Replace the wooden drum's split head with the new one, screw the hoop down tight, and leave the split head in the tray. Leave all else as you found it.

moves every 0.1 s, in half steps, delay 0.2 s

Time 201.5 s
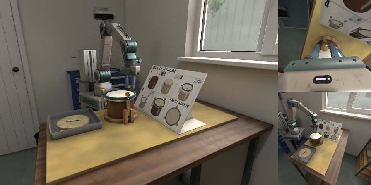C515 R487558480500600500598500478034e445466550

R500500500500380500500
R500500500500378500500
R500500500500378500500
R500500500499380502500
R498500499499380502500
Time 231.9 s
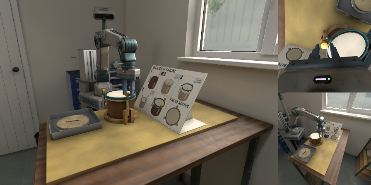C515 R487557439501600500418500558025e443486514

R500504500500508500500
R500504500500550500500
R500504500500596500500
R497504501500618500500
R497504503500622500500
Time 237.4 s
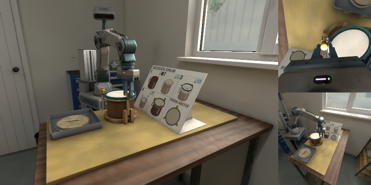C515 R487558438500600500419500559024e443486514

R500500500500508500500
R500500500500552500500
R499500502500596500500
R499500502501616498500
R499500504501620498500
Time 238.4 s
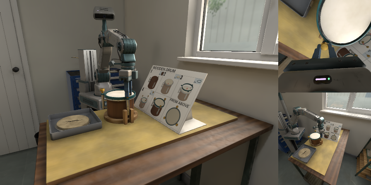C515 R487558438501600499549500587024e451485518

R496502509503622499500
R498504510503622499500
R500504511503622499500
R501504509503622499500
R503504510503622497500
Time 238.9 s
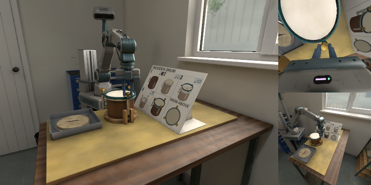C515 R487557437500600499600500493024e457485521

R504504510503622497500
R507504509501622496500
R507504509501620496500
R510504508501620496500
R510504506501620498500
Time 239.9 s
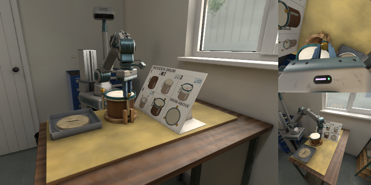C515 R486558439500600501434500425024e469489524

hold
R506500500498500499500
hold
R502500501500500500500
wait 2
R502500501
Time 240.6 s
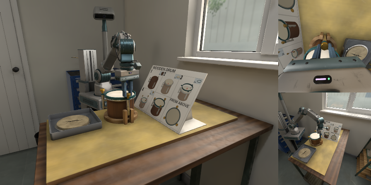C515 R486558439500600501425501434024e469490525

R500500500500500500500
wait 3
R500500500500500500510
R502500501
R504500500498498499500
R504500500
R502500501500488500500
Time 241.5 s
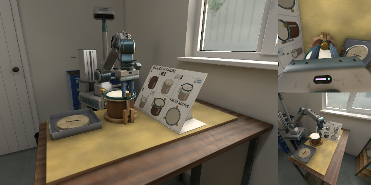C515 R487558439500600500425501434034e469489525

R500500500499446502500
R500500500499402502500
R500500500500382500500
R498500499500380500500
R498498499500380500500
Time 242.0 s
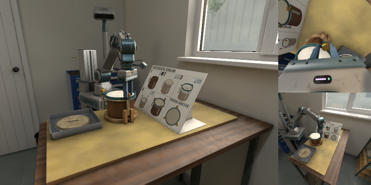C515 R487558439500600500477500403034e466488524

R502500501500380500500
R502500501500378500500
R500500500499378502500
R500498500499380502500
R500500500502380501500
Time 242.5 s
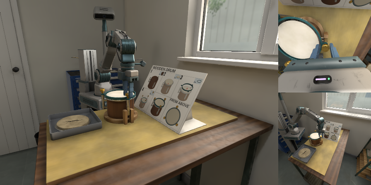C515 R487558439500600500577500437034e460486522

R500500500502378501500
R500500500500378500500
R500500500500380500500
R500500500499380502500
R500500500499380502500
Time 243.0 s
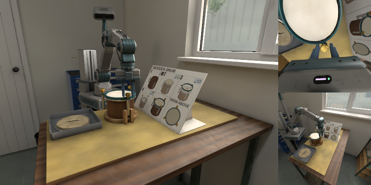C515 R487558439500600500591500542034e454485519

R499500502500380500500
R500500500500378500500
R498500499499378502500
R498500499499380502500
R498500499502392501479
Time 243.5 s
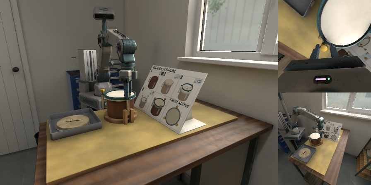C515 R487558439500600500501500600034e448485517

R498500499502434501500
R501502503502476501500
R500500504
R500500504500512500500
R500500504500556500500
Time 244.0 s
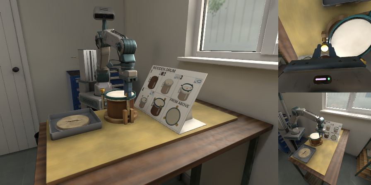C515 R487558438500600500452500588024e445486515

R500500504500600500500
R500500504500620500500
R500500504501624498500
R500500504501624498500
R500500504500624500500
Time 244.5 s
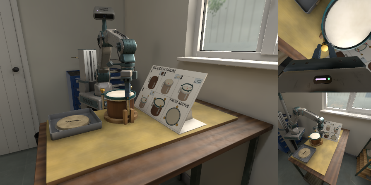C515 R487558438500600500531500595024e449485517

R500500504500624500500
R500500504500624500500
R500500504500624500500
R500500504501624498500
R500500504501624498500
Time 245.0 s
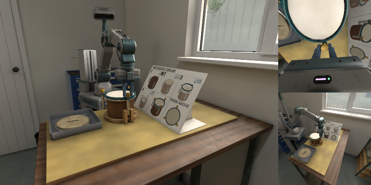C515 R487558438500600500599500514024e456485520

R500500504501624498500
R500500504501624498500
R500500504499624497500
R499500504499624497500
R499500504499624497500
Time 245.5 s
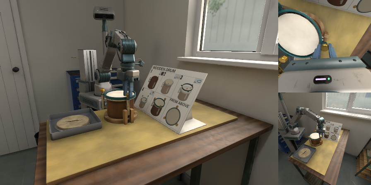C515 R487558438500600500546500411024e462487522

R500502504501624498500
R500502504500624500500
R500502504500624500500
R500500504500614500500
R500500504500570500500
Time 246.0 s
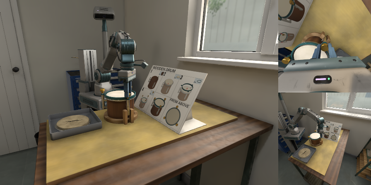C515 R487558438500600500441500419024e468489524

R500500506500526500500
hold
hold
R500500504502502501510
R500500504502494501500
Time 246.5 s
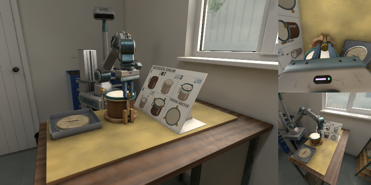C515 R487558438501600500426500433024e469489525

R501500503500452500500
R500500500499406502500
R496500499499384502500
R499500497500380500500
R500498500500380500500
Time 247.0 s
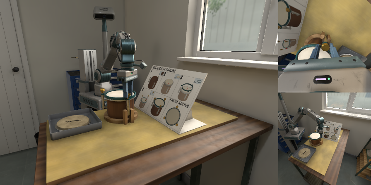C515 R487558438500600500485500401034e466488524

R500498500500380500500
R500500500500378500500
R500500500500378500500
R500500500500380500500
R500500500499380502500
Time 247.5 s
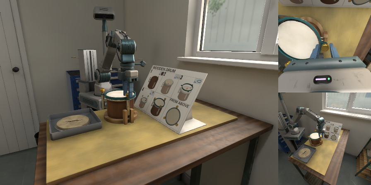C515 R487558438501600500583499444034e460486522

R500500500499380502500
R500500500502380501500
R500500500502378501500
R500500500499378502500
R502500501499380502500
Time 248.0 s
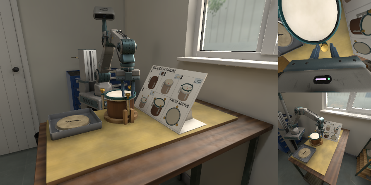C515 R487558438500600500592500540034e454486519

R500500500500380500500
R500500500502378501500
R499500502500378500500
R500500500500380500500
R498500499499388502479
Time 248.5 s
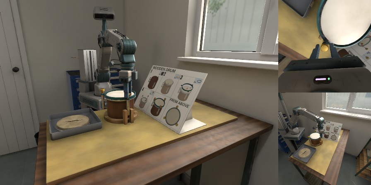C515 R487558438500600500503500600034e448485517

R500500500499428502500
R502500501500474500500
R501500503
R501500503500508500500
R501500503500550500500
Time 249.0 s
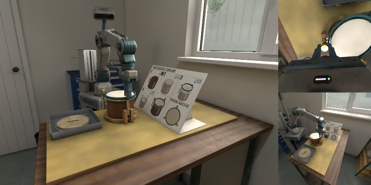C515 R487558438500600500452500588024e445486515

R501500503501596498500
R501500503501618498500
R501500503501622498500
R501500503501624498500
R501500503501624498500
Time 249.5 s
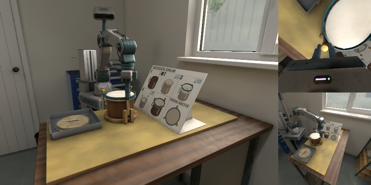C515 R487558438500600500539500592024e449485517

R501500503501624498500
R501500503501624498500
R501500503501622498500
R501500503501622498500
R501500503501622498500
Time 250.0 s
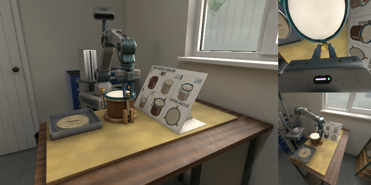C515 R487558438500600500599500516024e455486520

R501500503499622497500
R501500503499622497500
R501500503499624497500
R501500503499624497500
R501500503499622497500
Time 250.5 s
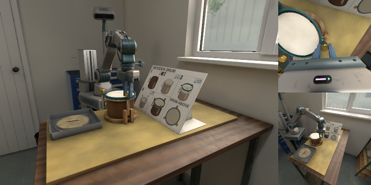C515 R487558438499600500547501412024e462487522

R501500503499622497500
R501500503498622499500
R501500503498622499500
R501500503498614499500
R501500503500574500500
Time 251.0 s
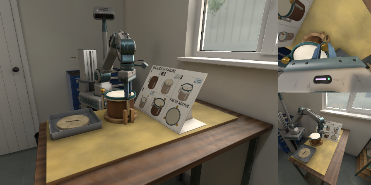C515 R487558438501600500442501419024e468489524

hold
hold
hold
R500500504500500500510
hold
hold
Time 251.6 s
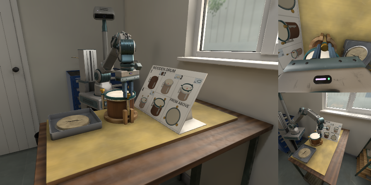C515 R487559438501600500426501433033e469490524

hold
R499500497499474502500
R499500497499426502500
R500500500500392500500
R498500499500382500500
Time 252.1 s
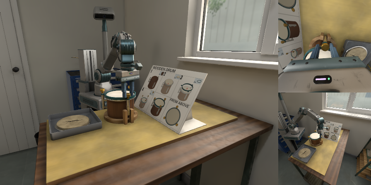C515 R487559438500600500444500417034e468489524

R500498500500380500500
R500498500500378500500
R498500499499378502500
R498500499499380502500
R500500500500380500500
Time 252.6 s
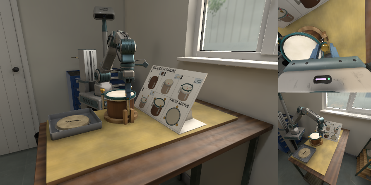C515 R487559438500600500550500413034e462487522

R500500500502380501500
R500500500502378501500
R500500500500378500500
R499500502500380500500
R499500502499380502500
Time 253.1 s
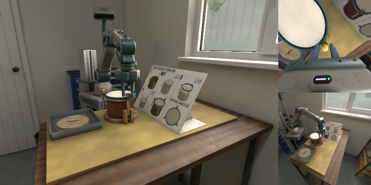C515 R487559438500600500600500497034e455486520

R502500501499378502500
R500500500500378500500
R500500500500380500500
R500500500500380500500
R500500500499380502500
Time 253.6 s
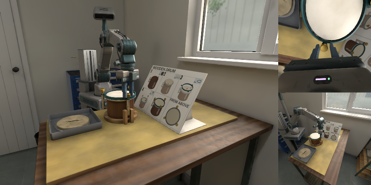C515 R487559438500600500536500593034e450485517

R500500500499378502500
R500500500500406500479
R500500500500454500500
hold
hold
